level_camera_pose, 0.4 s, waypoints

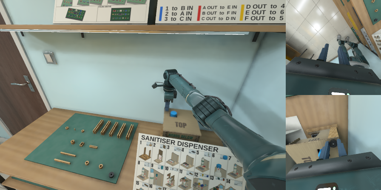R 146 443 614, 0 100 0, 13 0 99, 24. L -433 245 22, 0 100 0, 91 0 41, 31. Base. Head -24 30. Camera 675, 0 50 87, 100 0 0
R536611404500600500513500599024 L392561255500600500591500541031 B500500500 E500500

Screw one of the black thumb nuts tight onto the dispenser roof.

R536611404500600500437500577038 E501501
